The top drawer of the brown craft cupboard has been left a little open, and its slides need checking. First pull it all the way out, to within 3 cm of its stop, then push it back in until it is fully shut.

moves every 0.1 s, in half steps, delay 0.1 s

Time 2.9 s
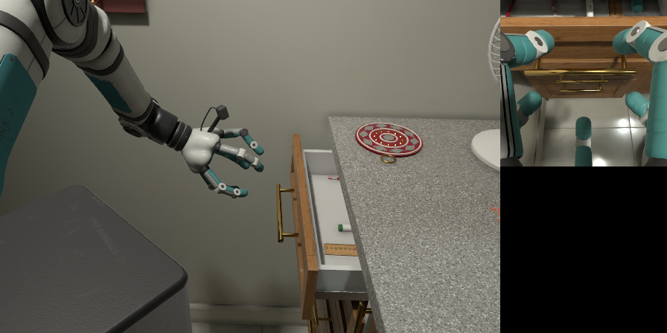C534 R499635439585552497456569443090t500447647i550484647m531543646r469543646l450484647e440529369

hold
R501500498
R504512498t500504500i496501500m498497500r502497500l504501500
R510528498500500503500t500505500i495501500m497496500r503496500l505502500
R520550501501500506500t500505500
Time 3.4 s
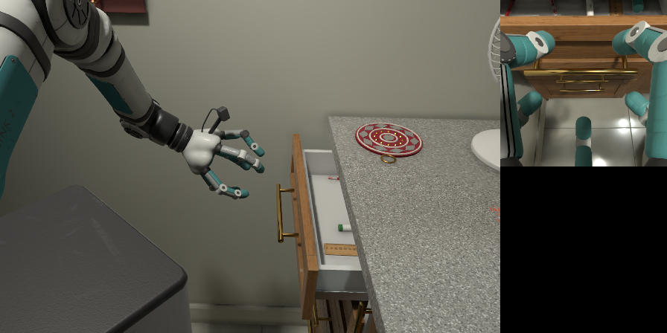C534 R500638439585553497455569443085t500450647i548485647m530541646r470541646l452484647e440531370

R530566501501500506500t500505500i495502500m497496500r503496500l505502500
R537572499501498506500t500505500i495502500m497496500r503496500l505502500
R540570498501498506500t500505500i495502500m497496500r503496500l505501500
R545564498502500507500t500505500i495502500m497496500r503496500l505501500
R548558498502500507500t500505500i495502500m497496500r503496500l505501500
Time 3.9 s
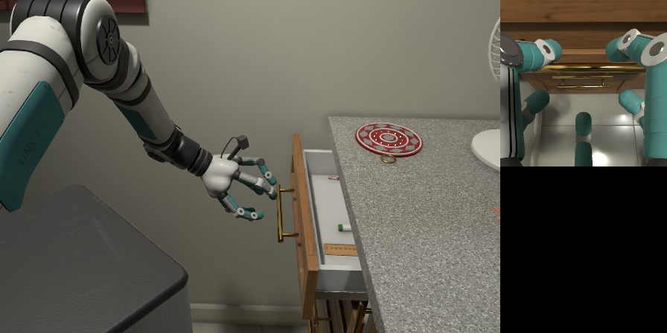C534 R510657440582557497452566443071t500458647i541487647m526535646r474535646l459487647e447544375

R545546498501498506500t500505500i495501500m497496500r503496500l505502500
R537534496t500505500i495501500m497496500r503496500l505502500
R525520497500498503500t500505500i495501500m497496500r503496500l505502500
R515510497t500505500i495502500m497496500r503496500l505502500
R507502498502500501500t500505500i495502500m497496500r503496500l505502500
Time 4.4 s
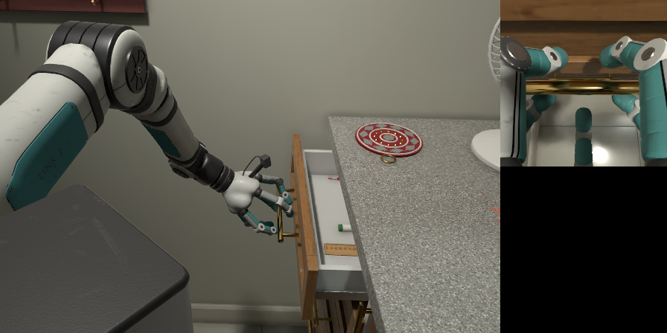C534 R519666439580560498450564442056t500466647i533489647m521529646r479529646l467489647e453551375

R501500498t500505500i495502500m497496500r503496500l505502500
Rt500505500i495502500m497496500r503496500l505502500
Rt500505500i495502500m497496500r503496500l505501500
Rt500505500i495502500m497496500r503496500l505501500
Rt500505500i495501500m497496500r503496500l505501500
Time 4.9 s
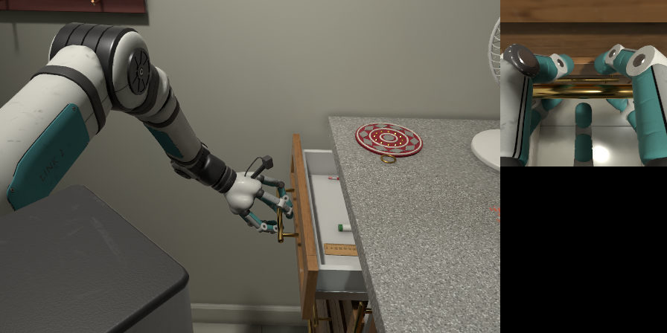C534 R519666440580560498450565443041t500473647i526492647m517524646r483524646l474491647e453551375

Rt500505500i495501500m497496500r503496500l505502500
Rt500505500i495502500m497496500r503496500l505502500
Rt500505500i495502500m497496500r503496500l505502500
Rt500505500i495502500m497496500r503496500l505502500
Rt500505500i494502500m497496500r503496500l505502500
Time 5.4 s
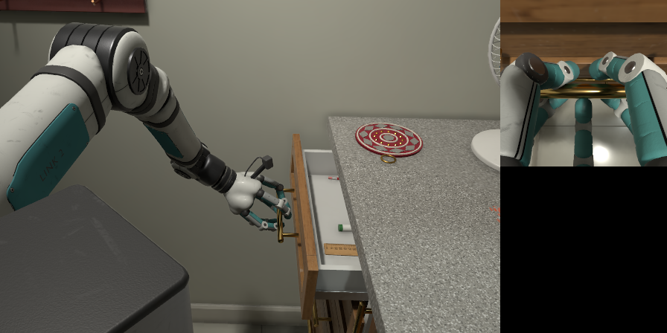C534 R519666440580560498450565443026t500481647i519494647m513518647r487518647l481494647e453551375

Rt500501500i494502500m497496500r503496500l506502500
Rt500499500i494502500m497496500r503496500l506502500
R497500498i494502500m497496500r503496500l506502500
R490500497i494502500m497496500r503496500l506502500
R473500499i498501499m497495500r503495500l506502500
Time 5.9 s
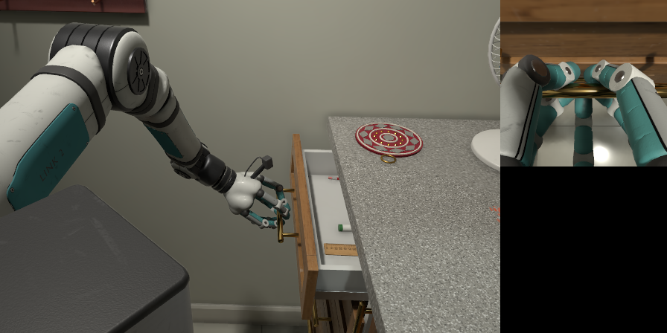C534 R518666439580560498450565443018t500480648i514495649m509512647r491512647l489496648e453551375

R453498501m496495500r504495500l508502501
R432498502500500503500m496495499r504495499l507502501
R416498502m496494500r504494500
R401498502500500503500m495494501r505493501
R392498503t500513494i483507490m490488490r509487490l517507489
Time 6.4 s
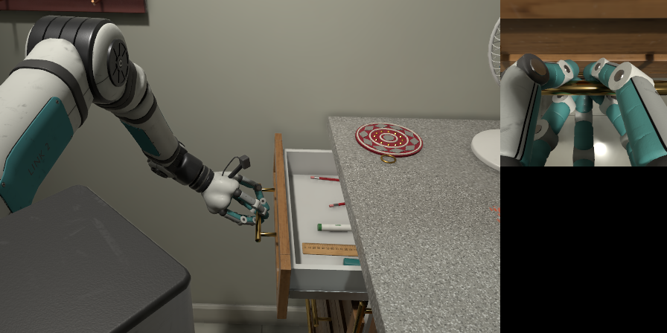C534 R501666440579562498449564443012t500479648i515494649m507507649r493509650l494496650e443549377

R389498504500500503500t500522487i470511478m483479476r517476475l529512476
R391498502t500528482i463514468m478473465r522470463l536516465
R391498502500500503500t500525483i466514470m479474468r521471466l533515468
R392498501t500523485m478474471r521471469l534515471
R392498501499502504500
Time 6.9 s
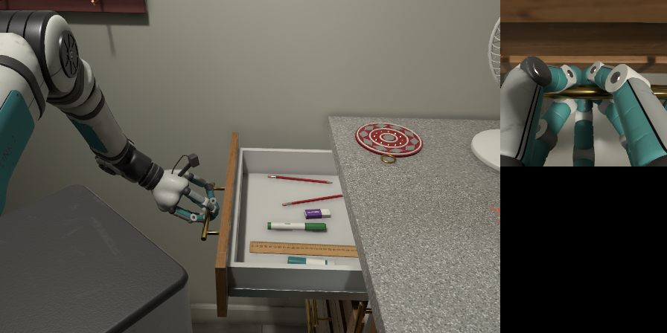C534 R472666441578563498448563443004t500485645i509494646m506504646r495507647l498497648e428548377

R392498501i468514472l534516470
R392498501500500503500m479475471l535516468
R395498500500500503500
R403498499
R413498500500502503500
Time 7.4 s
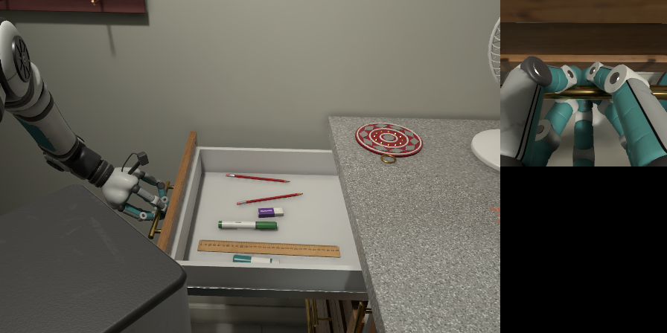C534 R444666442576565498446561442004t500485645i508494645m505504645r495507647l498498648e413551375

R427498498
R437498498500500503500
R448498497m480475472l536516467
R458498497
R467498497
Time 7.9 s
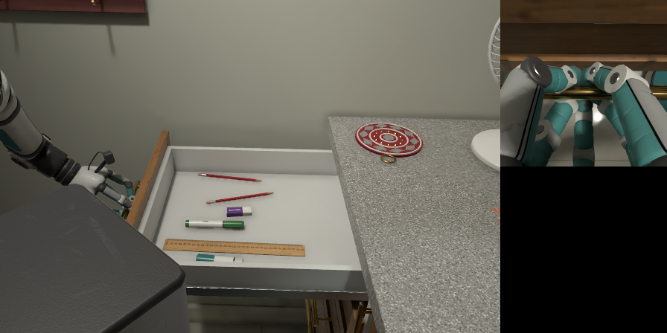C534 R428666442575566498445560442004t500485645i508494645m505504645r495507647l498498648e405554374

R471498498
R475498496502500501500l536517466
R483498496
R491498495
R498498496
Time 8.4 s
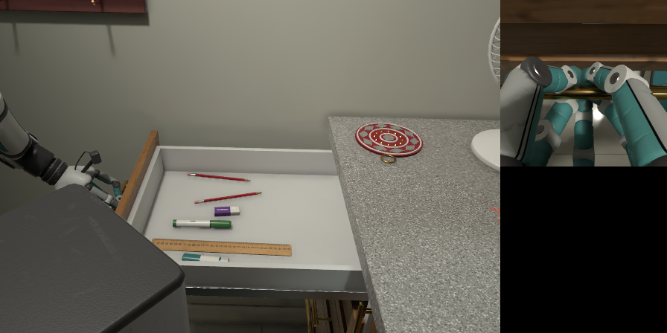C534 R422666443575567498445560442004t500485645i508494645m505504645r495507647l498498648e402555373

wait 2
R498498496m480475473l536518466
R493498497
R488498496
R488498496
R488498496
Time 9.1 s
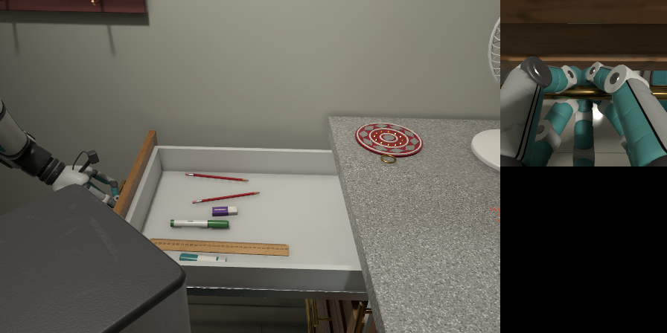C534 R421666443575567498445560442004t500485645i508494645m505504645r495507647l498498648e401556373

R488498496l536519465
hold
hold
R501498496500500500500
R512498494m480476474l536520465
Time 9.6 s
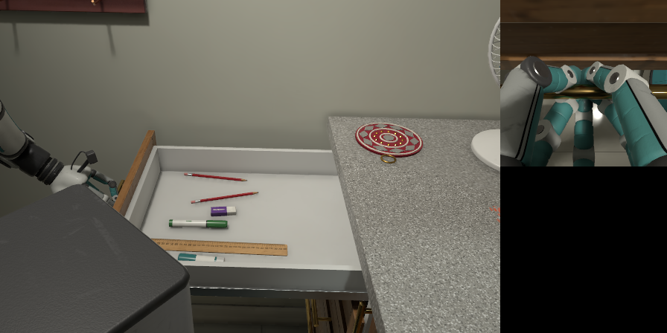C534 R421666443574567498444560443004t500485645i508494646m505504645r495507647l498498648e401556373

R531498494
R551498494
R573500492
R592500491500502497500
R604500491
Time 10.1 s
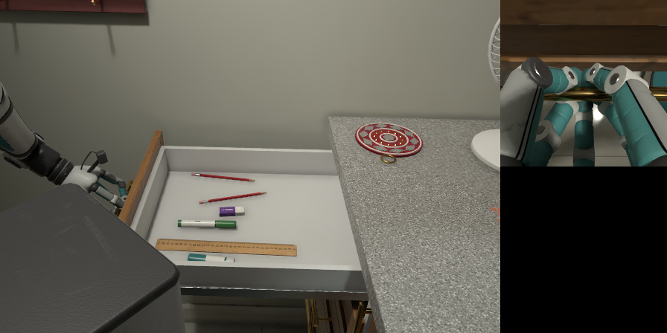C534 R430666442575567498445560442004t500486645i507495645m505505646r495508648l497499648e408553374

R609500492r521470468l537519464
R607500491501500498500
R607500491501500496500
R610500491
R613502490500502497500
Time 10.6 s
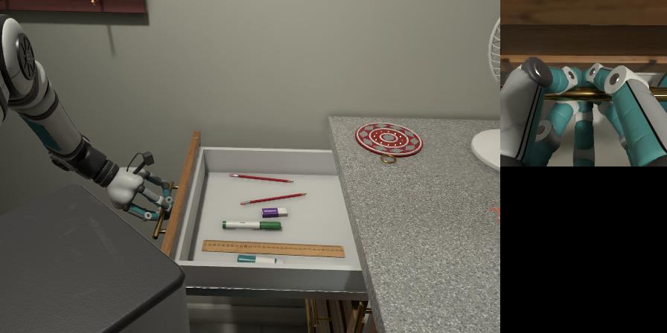C534 R457666442576565498446562442004t500486645i507495645m505505646r495508648l498499648e421548376

R613502490500502497500
R610502491t500520486l537520463
R610502491500500497500
R610502491501500496500
R611502489
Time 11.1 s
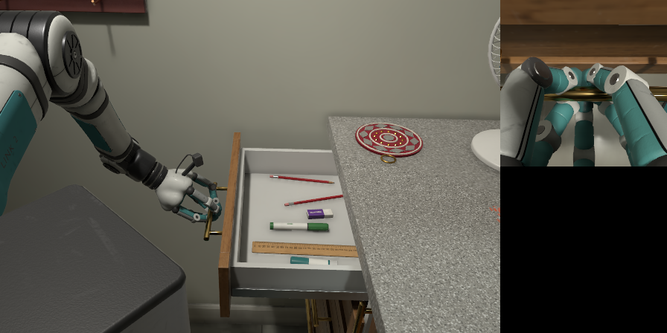C534 R485666441578563498448563442004t500486644i507495645m505505646r495508648l498499648e436548377

R611502489500502497500
R613502490
R610502491500500497500
R610502491500500497500t500519487l537521462
R610502491500500497500
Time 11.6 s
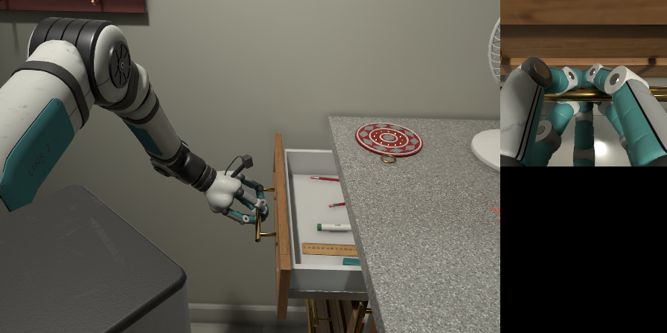C534 R513666440579561498449564442004t500487644i507495645m505505646r495508648l498499648e452551376

R604502491500500497500
R594502491
R582502491500500497500
R569502491
R555502493
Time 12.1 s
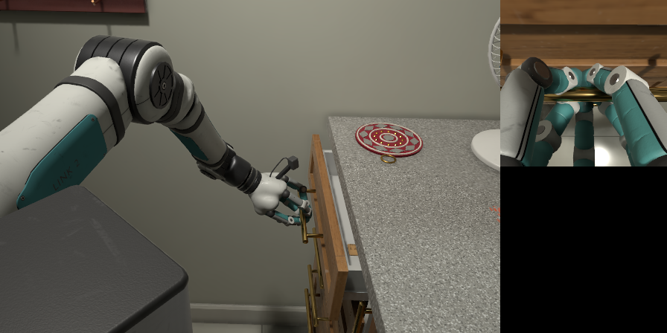C534 R536666440580560498450565442004t500487644i507495645m505505646r495508648l498499648e463556373

R546502493501500498500
R536502493m479475473l537522461
R532502492
R523502493
R518502494498502499500t500519488m479473470
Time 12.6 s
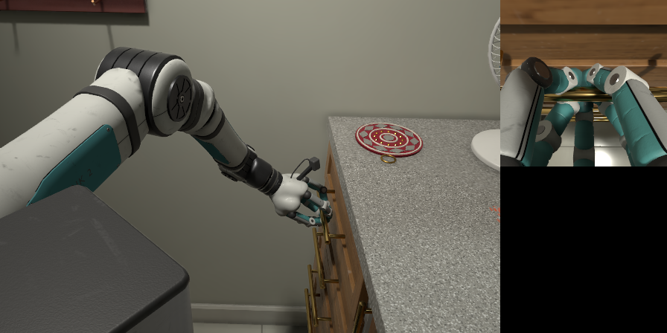C534 R546666439581559498451565443004t500487644i507495645m505505646r495508648l498499648e467558372

hold
hold
hold
R511500493t500509495i483507488m488485487r512482486l522512483
R508498493t500499500i499500500m500499500r500499500l501500500
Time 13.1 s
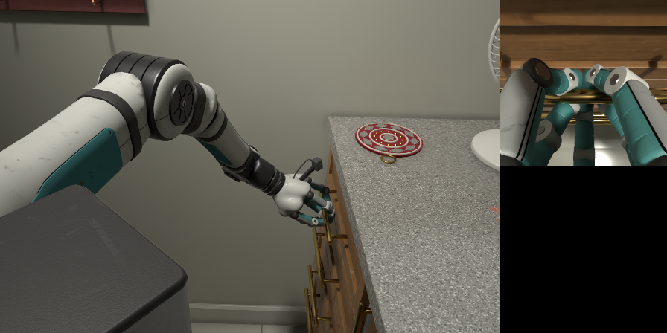C534 R546667439581559498451565442005t500487644i507496645m505506646r495509648l498499648e467559372

R505496494i500499500m501500500r500501500l499500499
R504494495t500500499i500500499m500500499l499500497
R501490496t500500499i500500499m500500499r501499498l498500497
R497490498t500500499i500500499l498499498
R490486500t500496499i504499499m502502499r498501498l494497498
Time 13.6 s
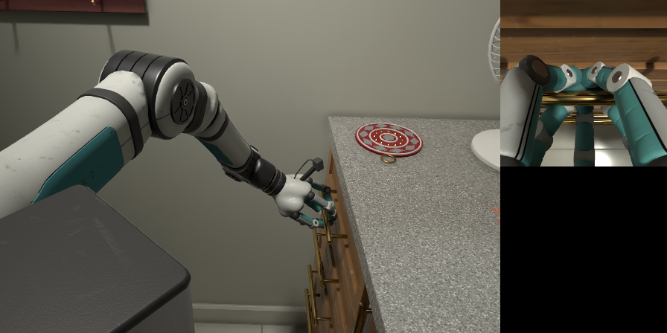C534 R546666439581559497451565442012t500484645i510495646m506509647r492512649l494499646e467558372

R483482499501500498500t500491501i510498500m507510499r495506498l486494499
R470470499t500487502i514497501m511515499r493509498l477491498
R456458501500500497500t500486502i516497501m514518499r492511499l474489498
R448442502499500494500t500486501i517497500m515517498r492510500l475489497
R444436499499500494500t500487500i513497500m510512499r492510500l484494500
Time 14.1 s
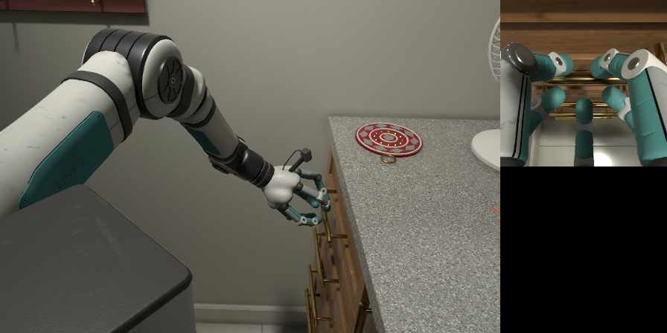C534 R537657439582557498453567442047t500467646i527491646m520527645r484523646l467489643e462549372

R450432498501500496500t500488500i511497500m505507501r492510500l493498502
R456428501500500497500t500489500i509497500m503504502r492510500l497500503
R463424498498502496500t500489501i510496501m503505502r493510501l496499503
R466424498499502494500t500489500i511496500m505507501r493509500l493498501
R477442497t500489500i511496500m506509500r493509500l491497500
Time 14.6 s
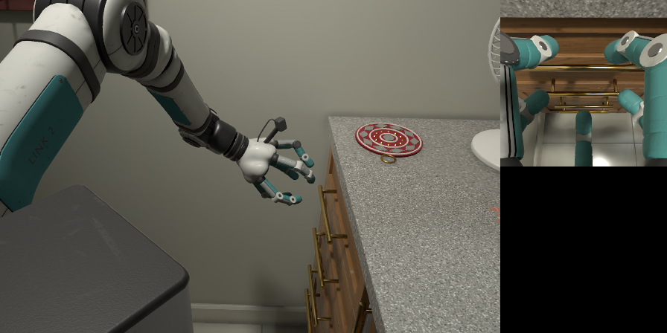C534 R526638439585553498455569443080t500449647i543486647m527537647r473537647l456486646e454534369

R487464500t500491500i509497500m505508500r494508500l491497500
R496484499t500496500
hold
Rt500502500m501501500
Rt500503500
Rt500503500
hold
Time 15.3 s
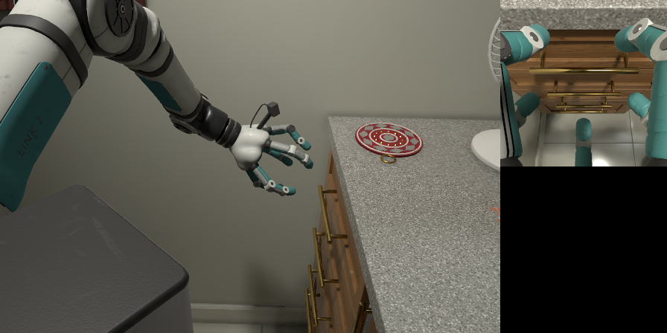C534 R524633440585553497456569442095t500444647i552483647m532545646r467545647l447483646e452531368

hold
R500496497
hold
hold
hold
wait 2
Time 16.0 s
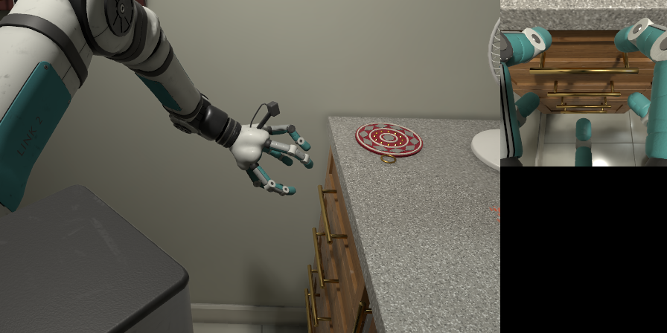C534 R524633439585553497456569443095t500444647i552483647m532545646r467545647l447483646e452531368

hold
hold
hold
hold
hold
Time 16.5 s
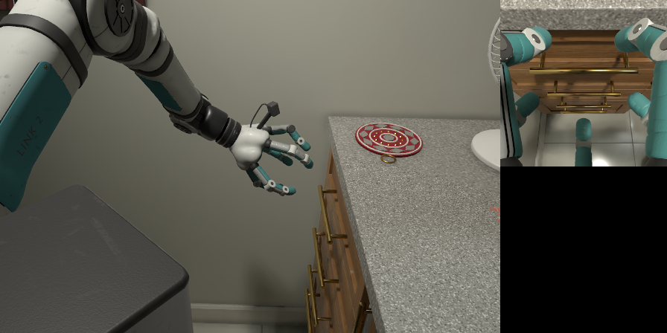C534 R524633439585553497456569443095t500444647i552483647m532545646r467545647l447483646e452531368

done
